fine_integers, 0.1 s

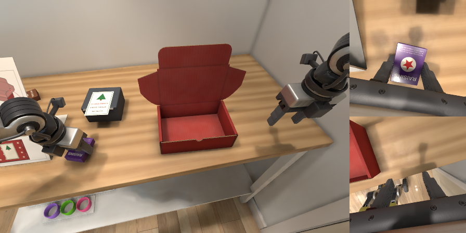R 387 -321 136, 14 0 -99, 4 -100 0, 60. L 401 268 30, 22 -5 -98, -21 -98 0, 54. Base. Head -4 49. Camera 118 -5 484, 65 -5 -76, -7 -100 0
38710,-32137,13644,-31306,-588,-2282,6023,40107,26766,2998,30814,-3312,3463,5384,0,0,0,-707,8560

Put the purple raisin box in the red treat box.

38694,-32152,13639,-31303,-588,-2286,6023,40679,24584,6717,30873,-2982,3479,5103,-2,-1,-2,-701,8540
